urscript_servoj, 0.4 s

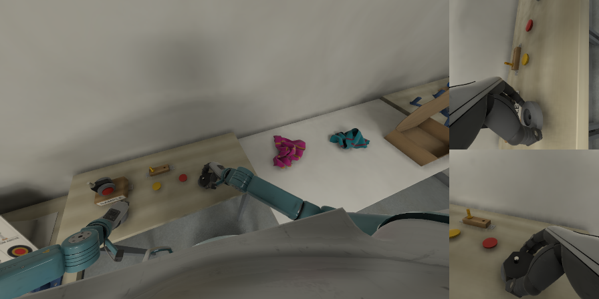R joints 10 18 -45 97 8 -42 61, 403 -4 32, 1 56 -83, 100 -1 0, 55, tips 15 10 124, 21 79 125, 4 81 125. L joints 28 69 -86 119 -18 -56 63, 327 345 33, 20 43 -88, -90 43 0, 33, tips 16 -12 125, 14 -77 125, 6 -45 63. Torso joints 463. Base. Camera 98 -17 651, 58 -14 -80, -23 -97 0
servoj([0.1745, 0.3109, -0.7879, 1.6846, 0.1394, -0.7269, 1.0709]) # right
rq_move(108) # right
set_thumb([0.015, 0.010, 0.124]) # right
set_index([0.021, 0.079, 0.125]) # right
set_middle([0.004, 0.081, 0.125]) # right
servoj([0.4969, 1.2045, -1.5036, 2.0790, -0.3202, -0.9841, 1.1034]) # left
rq_move(166) # left
set_thumb([0.016, -0.012, 0.125]) # left
set_index([0.014, -0.077, 0.125]) # left
set_middle([0.006, -0.045, 0.063]) # left
set_torso([0.463])
set_base([0.000, 0.000, 0.0000])

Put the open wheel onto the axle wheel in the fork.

servoj([0.1755, 0.3359, -0.7816, 1.7226, 0.1600, -0.7473, 1.0694]) # right
rq_move(55) # right
set_thumb([0.015, 0.002, 0.124]) # right
set_index([0.021, 0.093, 0.125]) # right
set_middle([0.004, 0.093, 0.125]) # right
servoj([0.5960, 1.0336, -1.5609, 2.1196, -0.2591, -0.9777, 0.8273]) # left
rq_move(206) # left
set_thumb([0.018, -0.047, 0.117]) # left
set_index([0.019, -0.044, 0.115]) # left
set_base([0.000, 0.000, -0.0001])
